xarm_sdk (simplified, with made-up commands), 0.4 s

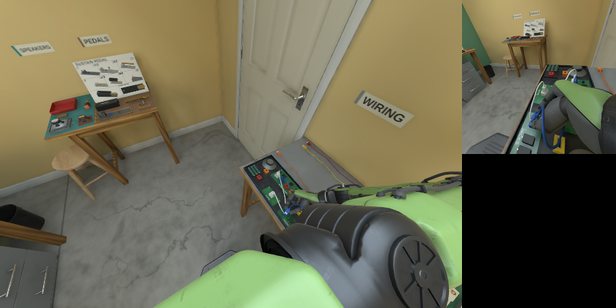R 196 -378 47, -10 61 -79, 99 4 -9, 3, tips 14 35 125, 16 60 127, 7 45 62, -10 43 56. Base. Head -29 52. Camera 115 -37 737, 55 -30 -78, -48 -88 0
arm.set_servo_cartesian([196.2, -377.6, 46.8, -173.2, -37.3, 88.1])
arm.set_gripper_position(26)
arm.move_thumb(14.3, 34.6, 124.9)
arm.move_index(16.0, 60.1, 126.7)
arm.move_middle(6.9, 45.1, 62.4)
arm.move_ring(-10.2, 42.9, 55.5)
base.move(0.0, 0.0, 0.0)
head.move(-28.6, 51.5)

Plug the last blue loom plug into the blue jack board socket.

arm.set_servo_cartesian([200.5, -377.6, 43.5, -173.4, -31.7, 93.4])
arm.set_gripper_position(0)
arm.move_thumb(16.2, 49.7, 119.9)
arm.move_index(18.2, 44.0, 121.5)
arm.move_middle(6.8, 44.6, 62.9)
arm.move_ring(-10.2, 42.1, 56.1)
base.move(-0.1, 0.0, 0.0)
